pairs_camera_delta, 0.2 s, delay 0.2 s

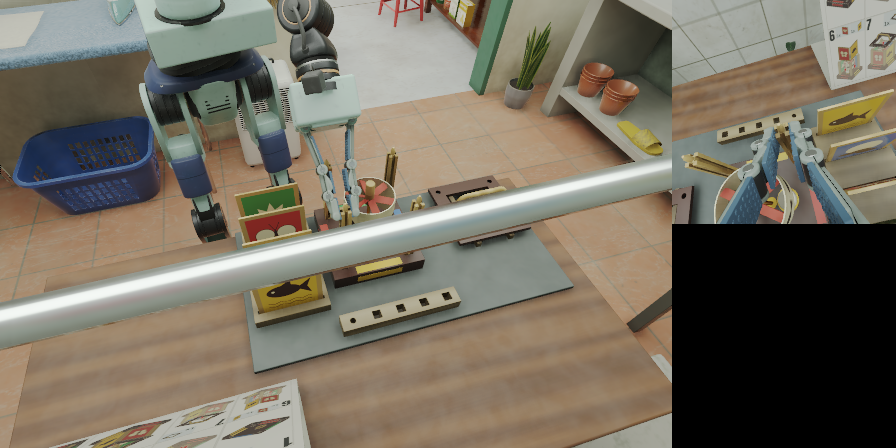R 11 -29 598, 19 98 10, -97 21 -15, 15. Camera 1434, -1 -63 -77

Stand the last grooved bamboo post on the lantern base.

position x=+0 y=+6 z=+8 rotation rx=-0.2 ry=-0.2 rz=+0.1 grip=-15
